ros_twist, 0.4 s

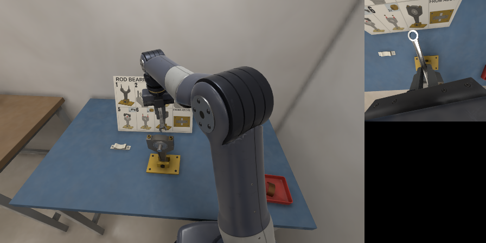R 497 264 243, -1 0 -100, 20 -98 0, 13. Base. Head 2 45. Camera 22 157 692, 70 3 -71, 4 -100 0

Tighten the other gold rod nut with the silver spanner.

twist: {linear: {x: 0.004, y: -0.052, z: -0.036}, angular: {x: 0.01, y: 0.00, z: -0.09}}
gripper: {position: 0.000}
cmd_vel: {linear: {x: 0.000, y: 0.000}, angular: {z: 0.000}}
head: {pan: 0.00, tilt: 0.00}
